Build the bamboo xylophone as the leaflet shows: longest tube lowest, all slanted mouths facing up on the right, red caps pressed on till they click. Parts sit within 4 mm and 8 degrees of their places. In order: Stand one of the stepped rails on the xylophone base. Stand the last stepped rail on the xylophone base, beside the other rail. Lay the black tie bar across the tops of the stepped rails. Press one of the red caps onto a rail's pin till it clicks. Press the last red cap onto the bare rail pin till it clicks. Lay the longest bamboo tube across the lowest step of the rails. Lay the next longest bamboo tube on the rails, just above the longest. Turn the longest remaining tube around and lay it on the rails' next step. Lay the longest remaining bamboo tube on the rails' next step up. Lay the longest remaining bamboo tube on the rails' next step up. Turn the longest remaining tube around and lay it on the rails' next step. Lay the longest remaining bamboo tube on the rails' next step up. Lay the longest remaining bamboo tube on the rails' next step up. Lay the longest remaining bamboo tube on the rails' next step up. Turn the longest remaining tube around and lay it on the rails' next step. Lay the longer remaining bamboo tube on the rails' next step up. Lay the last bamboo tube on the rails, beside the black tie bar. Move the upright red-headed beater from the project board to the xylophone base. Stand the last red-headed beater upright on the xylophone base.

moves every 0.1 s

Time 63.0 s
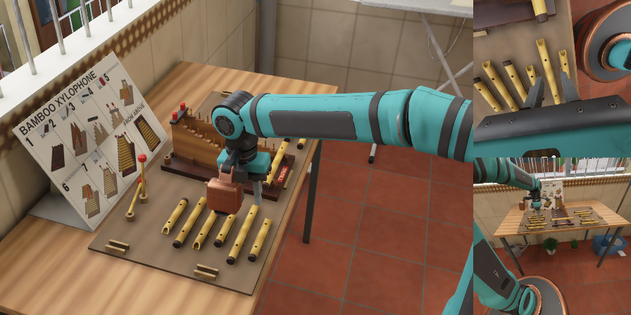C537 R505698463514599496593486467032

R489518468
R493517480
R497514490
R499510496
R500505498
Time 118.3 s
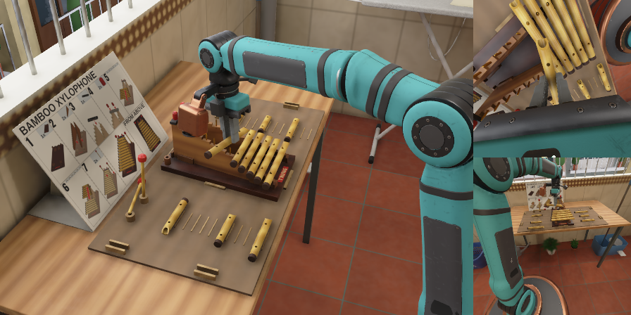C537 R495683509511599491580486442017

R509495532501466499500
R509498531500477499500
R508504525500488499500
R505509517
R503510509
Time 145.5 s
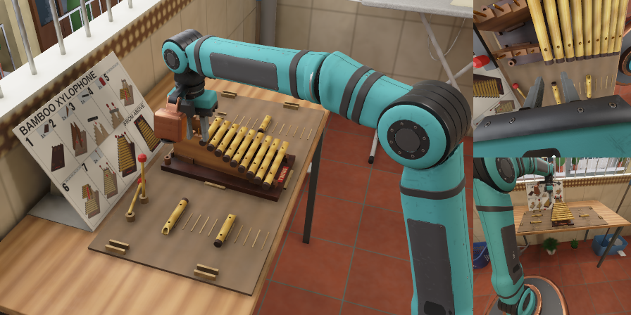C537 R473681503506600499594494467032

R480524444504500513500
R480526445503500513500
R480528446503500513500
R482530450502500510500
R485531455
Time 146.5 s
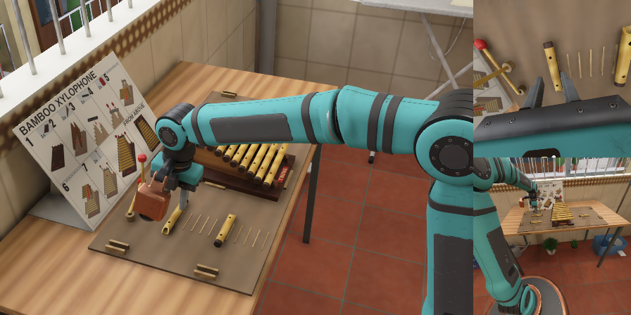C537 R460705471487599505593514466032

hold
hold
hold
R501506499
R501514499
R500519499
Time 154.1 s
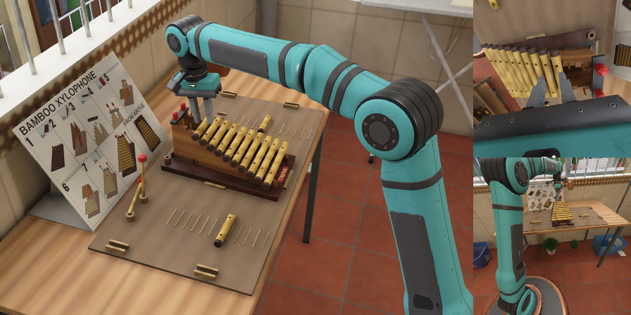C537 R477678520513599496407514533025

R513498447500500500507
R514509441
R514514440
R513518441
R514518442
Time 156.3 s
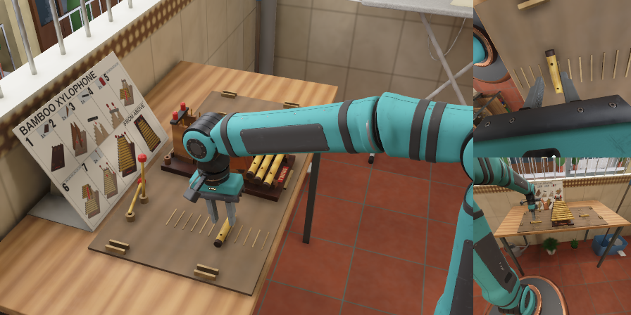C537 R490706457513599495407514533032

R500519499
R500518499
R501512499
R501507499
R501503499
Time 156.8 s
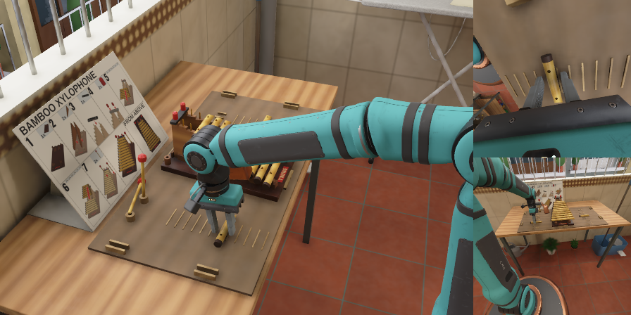C537 R490713456513599495407514533032

hold
hold
R501499499500500500468
hold
hold
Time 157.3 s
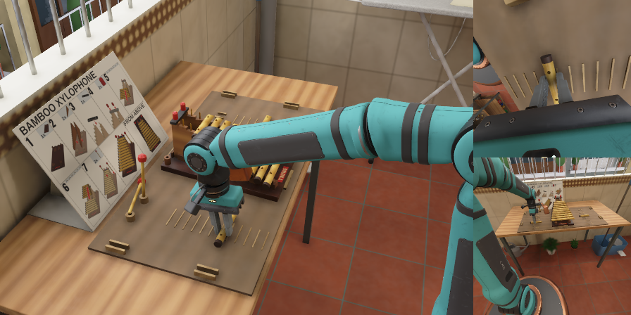C537 R490714456513599495407514533017

hold
R501497500
R501490500
R500480502
R497465509
R494454519
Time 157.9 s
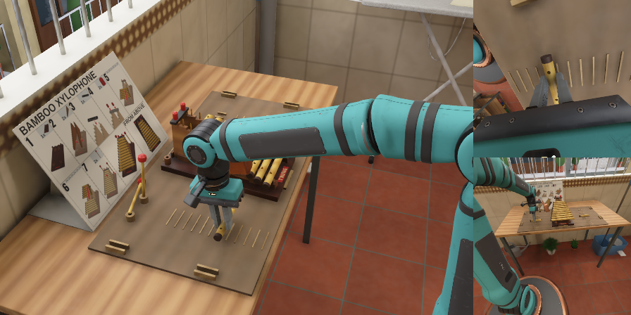C537 R490708458513599495407514533017

R490451532
R487455542
R485463549
R484468553
R483472556
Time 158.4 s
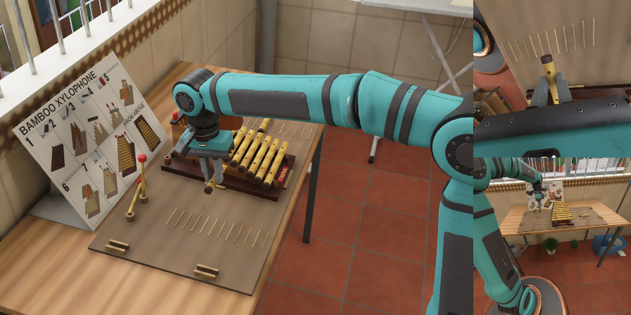C537 R485689475513599495407514533017

R482474557
R482476557
R482476557
R483477557
R483479557
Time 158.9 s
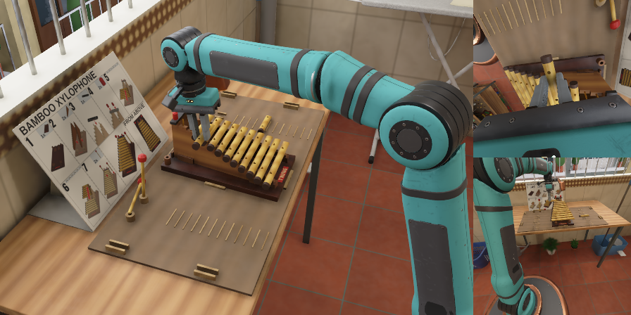C537 R476676505513599495407514533017

R483485555
R485492550
R489501536
R494508522
R497509509
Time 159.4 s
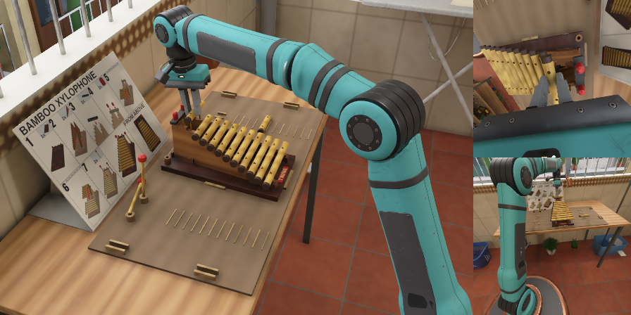C537 R470674524513599495407514533017

R499507503
hold
hold
hold
R501501499500500501500
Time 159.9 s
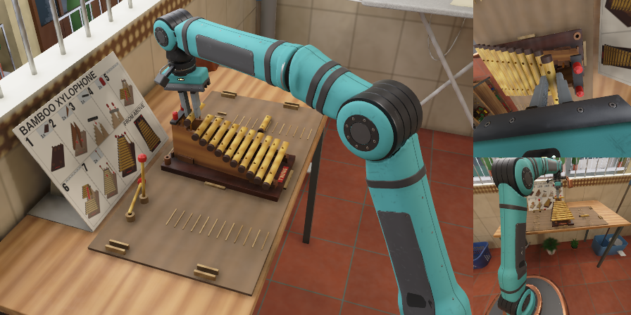C537 R469676526513599495407514533017

R501503499501500502500
R501505499
R501505498
R501507499
R501508499
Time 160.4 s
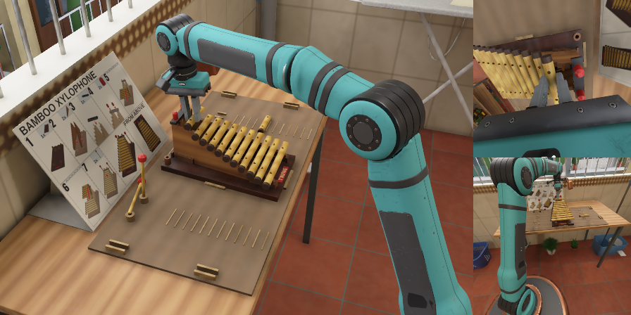C537 R469680526512599496407512533017

R501508499
R501507499
R501505499
R501503499
hold
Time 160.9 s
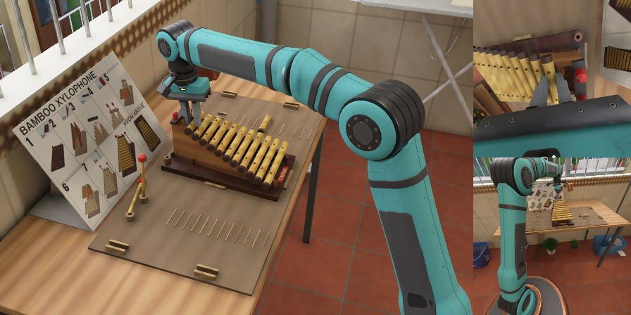C537 R469683526512599496407512533017

hold
hold
R501499499500500500510
R501499499500500500508
R501499499
hold
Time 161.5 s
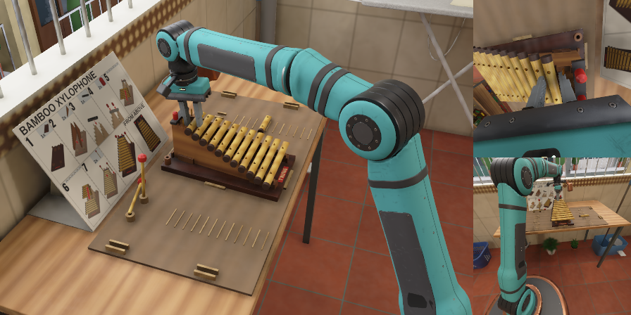C537 R469683526512599496407513533025

R501494499
R502486500
R508478504
R518475512
R531481522500500500507
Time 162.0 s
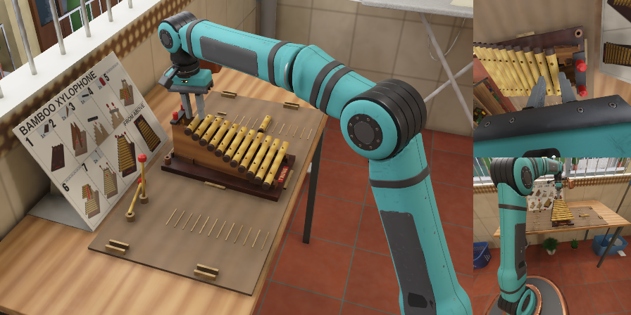C537 R472677528512599496407512533025

R542492532
R548504536
R550512538500500499500
R550517537
R549520536
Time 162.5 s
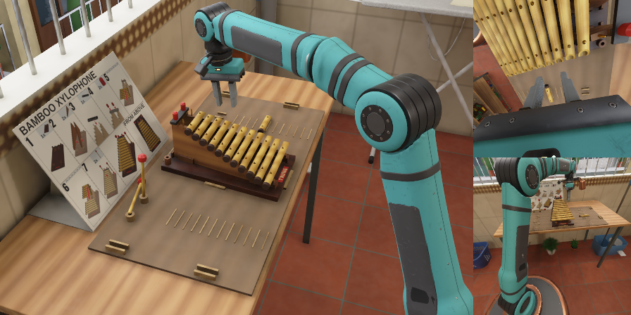C537 R494679544512599495407513533032

R548524535500500499500
R545529533
R539536529
R531541522
R521538514
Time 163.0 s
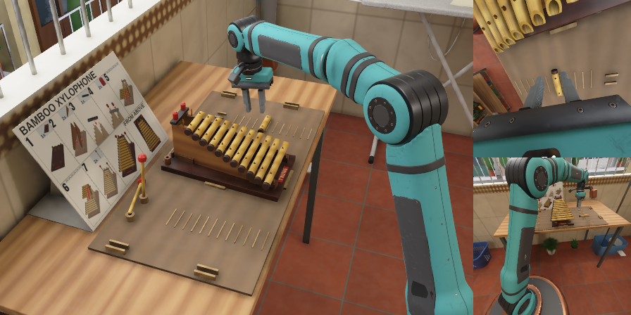C537 R513695559513599495407514533032

R511530507
R504520502
R501513500
R501506500
hold
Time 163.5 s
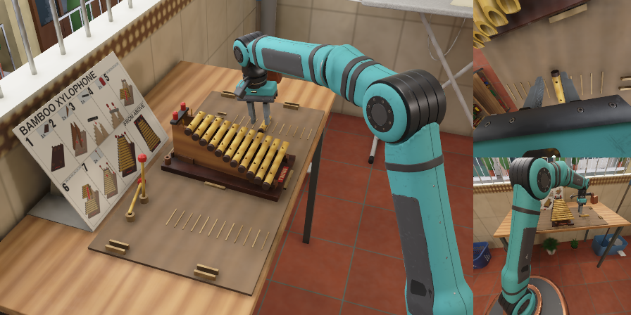C537 R516705561513599495407514533032

R501499499
hold
hold
R500506498
R500513497
R500518498
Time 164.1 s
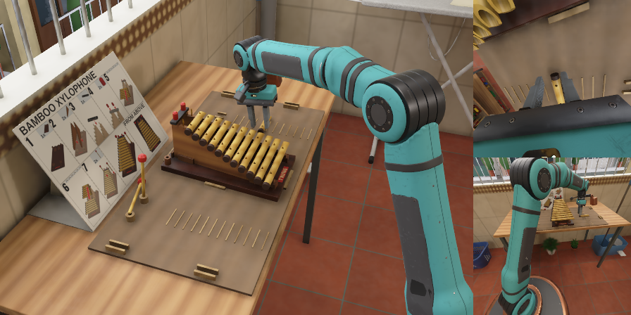C537 R516709561513599495407514533032

R500517498
R500513499
R501508499
R501502499
hold
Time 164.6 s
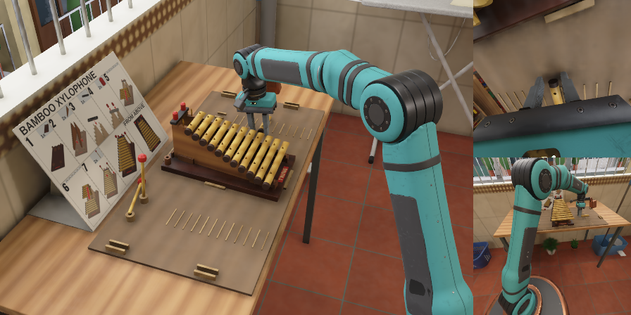C537 R516714561513599495407514533032

hold
R501498499500500500468
hold
hold
hold
R500494499
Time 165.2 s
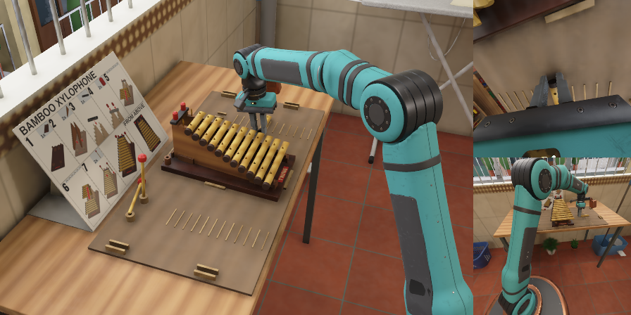C537 R516714561513599495407514533017

R500486499
R497471496
R493456492
R485447486
R476446480
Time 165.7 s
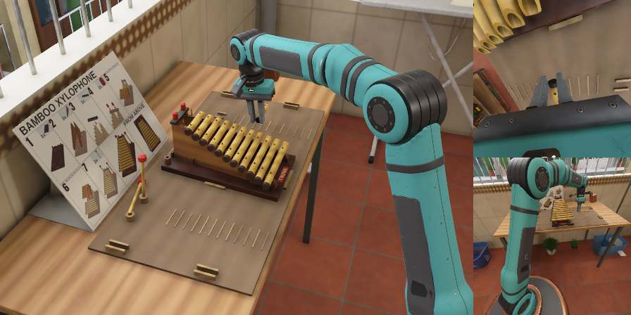C537 R513700558513599495407514533017

R467452473
R461460468
R458467464
R455472463
R454475462
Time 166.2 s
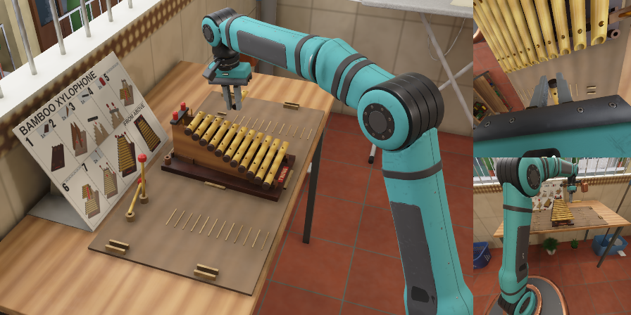C537 R494681544513599496407514533017

R453477461
R453478461
R453478460
R454482462
R457488463
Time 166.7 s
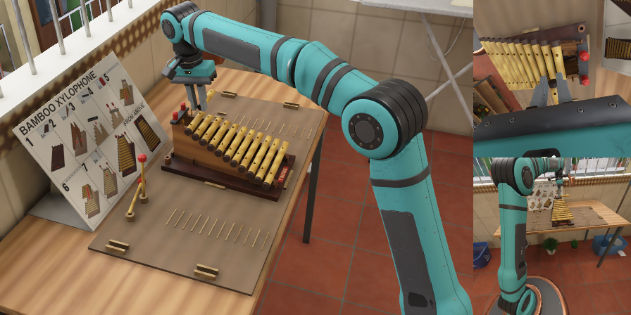C537 R471672527514599496407514533017

R465496470
R477504479
R488509489
R496510495
R499506498
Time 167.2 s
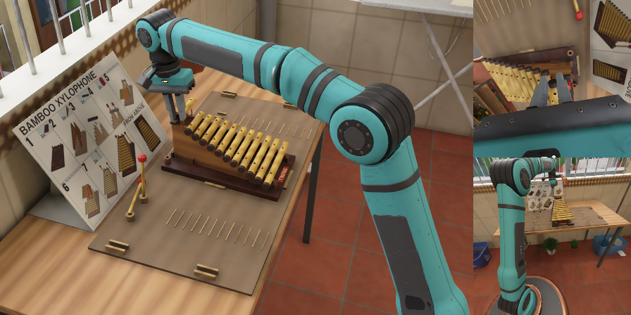C537 R460674518513599495407514533017

hold
hold
hold
R501500499501500501500
R501502499501501502500
R502504499
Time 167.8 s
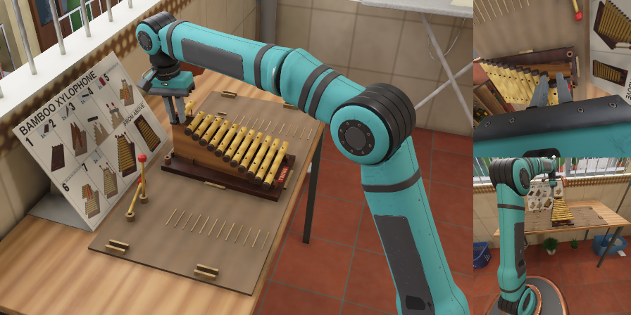C537 R460675518512599496407513534017

R502505500
R501507500
R500508499
R501508499
R501507498
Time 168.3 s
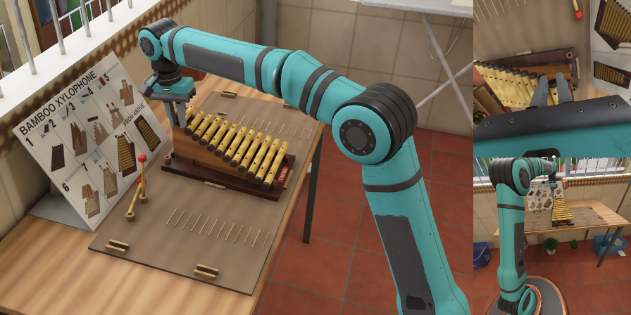C537 R460679518512599496407512534017

R501505499
R501503499
hold
R501499499
hold
hold
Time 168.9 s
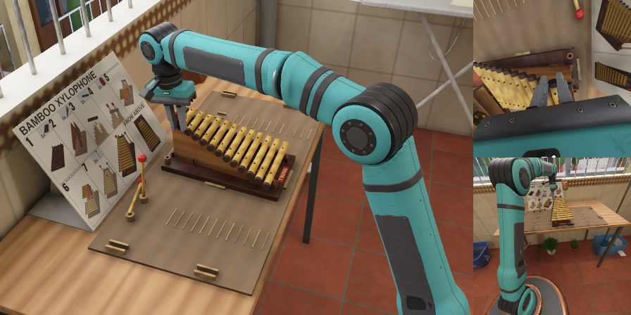C537 R460681518512599496407512534017

R501498499500500500510
R501498499500500500508
hold
hold
R500495499
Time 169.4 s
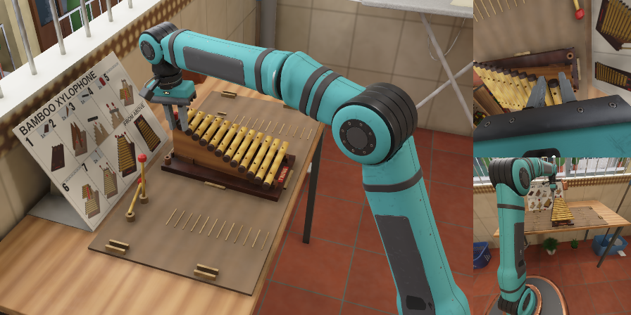C537 R461681518512599496407512534025

R500489498
R496483491
R490478480
R481479468501500502511
R475483460502499505500
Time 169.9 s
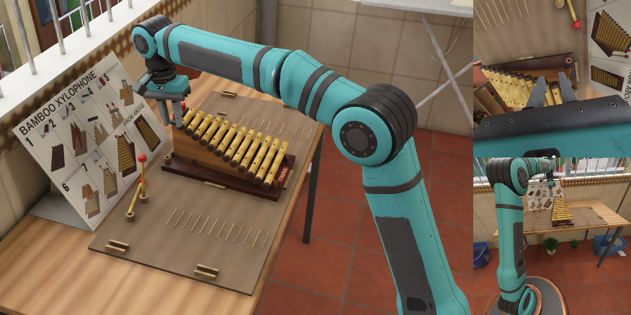C537 R456675512511599496407512534035

R471487455502499507500
R470491452502499508500
R471496455502500507500
R476499461
R483503470501500503500
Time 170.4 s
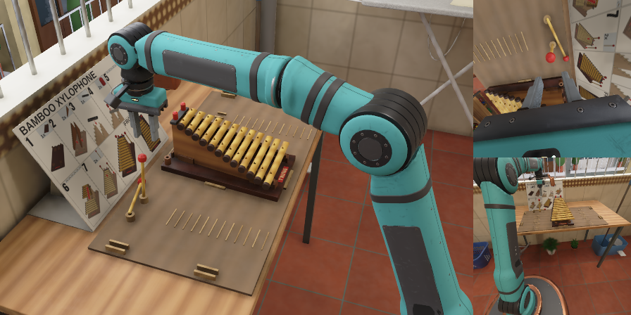C537 R443671492501600500406501534036

R489507480
R495508489
R498506495
R500504498
hold
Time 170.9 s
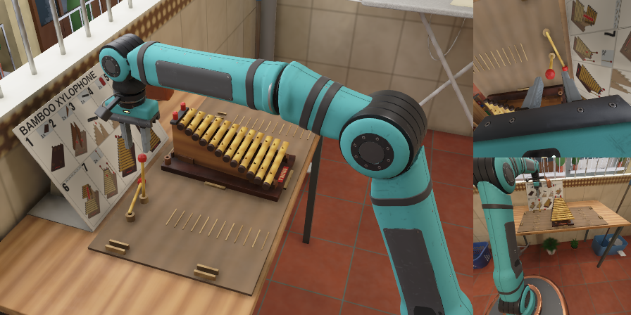C537 R439675487500600500406500534036

hold
hold
R503506500
R505514501
R506518501
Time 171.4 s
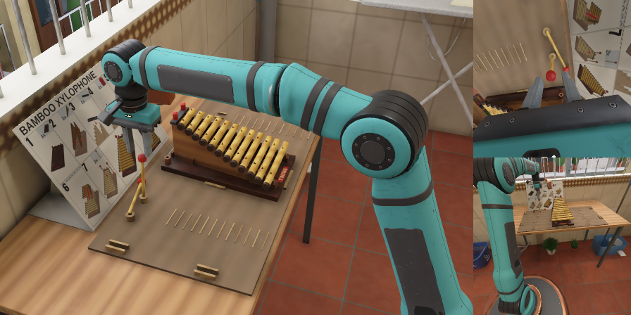C537 R440679487500600500406500533036

R504517500
R502513499
R501508499
R501503499
hold
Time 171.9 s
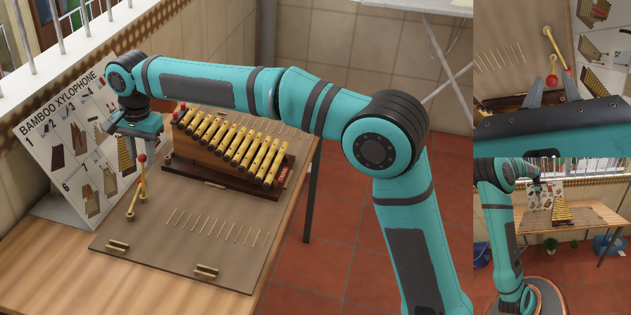C537 R441684488500600500406500533036

hold
R501498499500500500464
hold
hold
hold
R501494499
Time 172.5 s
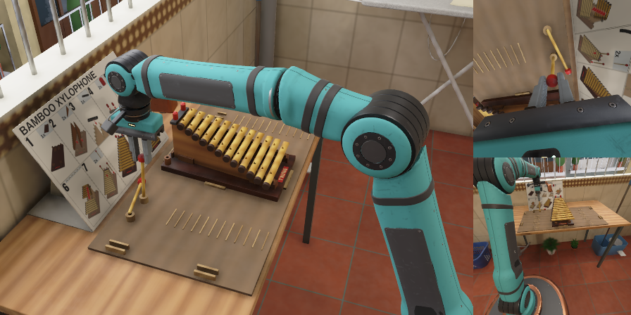C537 R441684488500600500406500533020

R501486499
R500473501
R499459505
R497457513
R496466523500500499500
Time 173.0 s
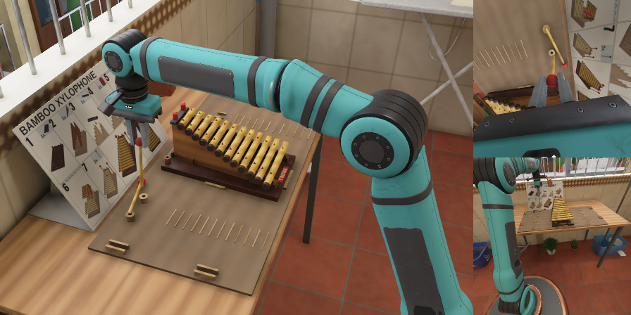C537 R440671490500600500406500534020

R496481535501500498500
R499492547
R506498556502500498500
R512499560502500498500
R517499559502500498500
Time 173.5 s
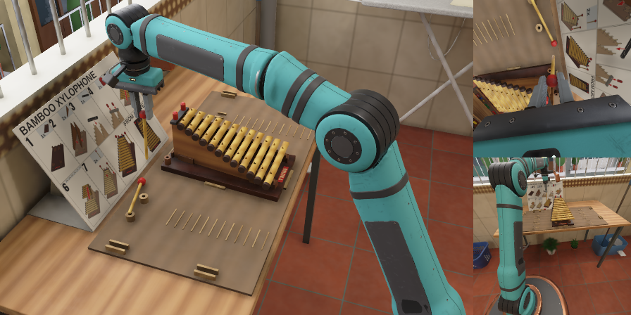C537 R441667512503600502406502533020

R521499558502500498500
R525499557503500498500
R528499555503500497500
R531500550
R531503544
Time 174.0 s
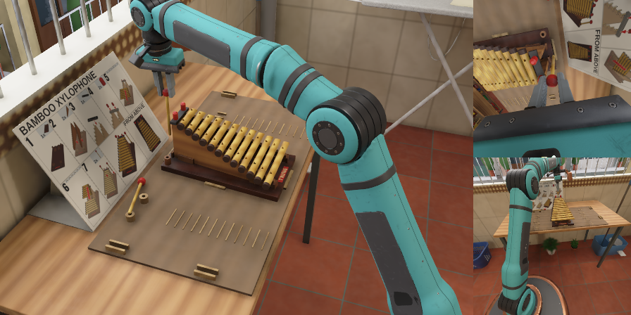C537 R453667539506600504406505533020

R527506533501500499500
R518509521
R509510510
R504509503
R502505499
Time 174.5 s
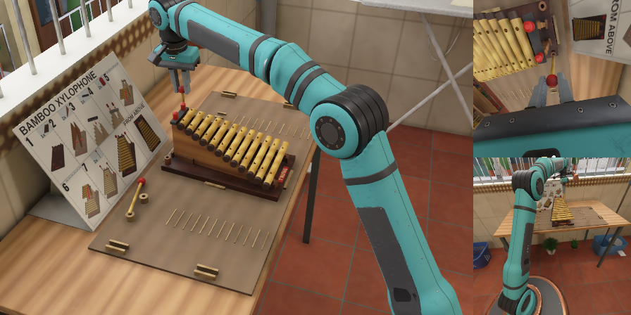C537 R461671549507600505406505533020

hold
hold
hold
R500500499
R500501499
R501504499
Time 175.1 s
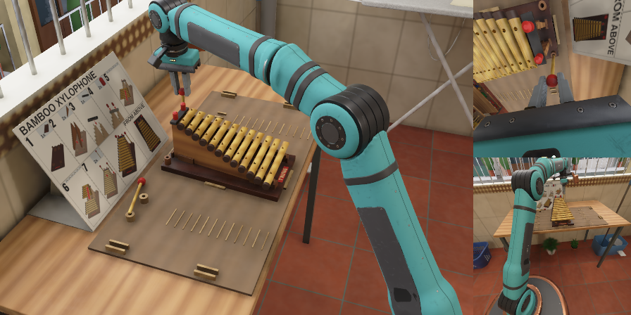C537 R461673549507600505406505534020

R501505499
R501507499
R501509499
R501510499
R501509499
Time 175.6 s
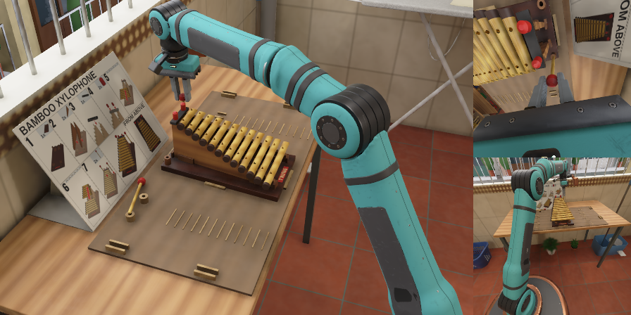C537 R461677549507600505406505534020

R501506499
R501504499
R501501499
hold
hold
R501499499500500500510
